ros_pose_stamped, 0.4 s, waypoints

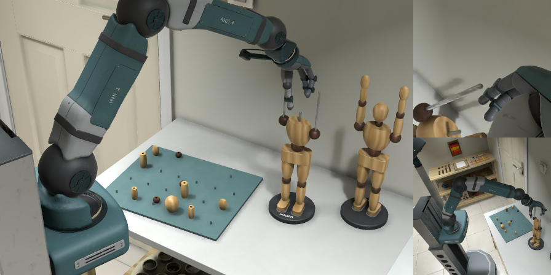R 698 6 354, 5 -19 -98, 97 26 0, 60, tips 15 5 125, 20 91 126, 4 69 118. Camera -395 -1052 1194, 51 67 -54, 80 -60 0
pose: {position: {x: 0.6979, y: 0.0061, z: 0.3538}, orientation: {x: 0.606, y: 0.789, z: -0.061, w: 0.079}}
gripper: {position: 0.0596}
thumb: {thumb_x: 0.0149, thumb_y: 0.0051, thumb_z: 0.1252}
index: {index_x: 0.0196, index_y: 0.0906, index_z: 0.1264}
middle: {middle_x: 0.0040, middle_y: 0.0690, middle_z: 0.1182}

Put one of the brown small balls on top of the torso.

pose: {position: {x: 0.6979, y: 0.0061, z: 0.3537}, orientation: {x: 0.606, y: 0.789, z: -0.061, w: 0.079}}
gripper: {position: 0.0702}
thumb: {thumb_x: 0.0149, thumb_y: -0.0116, thumb_z: 0.1235}
index: {index_x: 0.0150, index_y: 0.1053, index_z: 0.1238}
middle: {middle_x: 0.0057, middle_y: 0.0430, middle_z: 0.0755}
